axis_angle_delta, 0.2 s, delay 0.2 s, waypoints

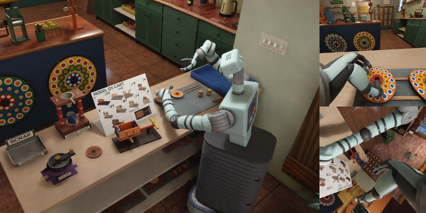R 450 -53 1221, 88 31 -36, -41 88 -25, 72, tips 12 -3 104, 18 81 105, 4 81 106. L 636 -155 852, -4 -66 -75, -100 7 0, 25, tips 13 -13 91, 13 -65 91, 5 -37 62. Base. Camera -151 1446 2088, 36 -72 -60, -88 -47 4

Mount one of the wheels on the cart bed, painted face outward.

right position: 0.1 0.2 0.0; rotation: -1.00 0.06 0.04 0.1; gripper: 7.2; thumb: 0.0 0.0 0.0; index: 0.0 0.0 0.0; middle: 0.0 0.0 0.0
left position: 0.0 0.2 -0.1; rotation: 0.35 -0.04 0.93 0.3; gripper: 2.5; thumb: 0.0 0.0 0.0; index: 0.0 0.0 0.0; middle: -0.1 0.0 0.0
base: 0.0 0.0 0.1
